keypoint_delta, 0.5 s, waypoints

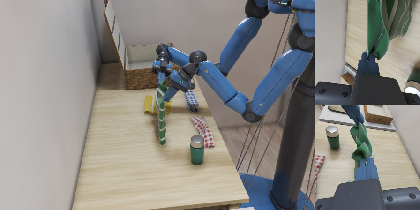R -26 660 1291, -10 44 -89, -93 -37 -8, 3. L 1 652 1138, -63 78 -6, 77 63 7, 3. Base. Camera 926, -3 52 86, 100 6 0

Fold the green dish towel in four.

R455534494490507503499510504 L441532495522513501512512501 B500500500
